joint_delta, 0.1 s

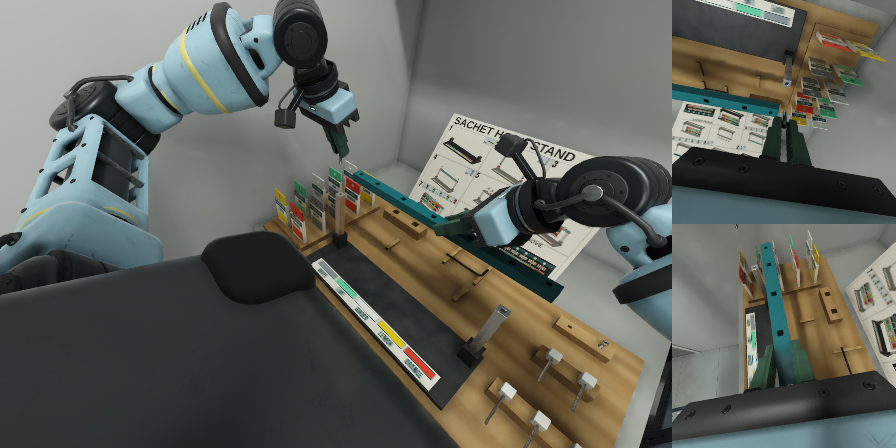R joints 102 -2 -73 74 -89 61 -19, 488 211 1088, 0 70 -71, 100 1 1, 21. L joints 137 82 -94 114 90 -92 32, 443 444 1155, 38 3 -93, 0 100 3, 9. Torso joints 464. Base. Head 51 41. Camera 129 66 1390, 47 58 -66, 78 -63 0

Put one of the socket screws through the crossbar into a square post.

R500497483561468480579479 L500500500500500500500492 B500500500 E500500
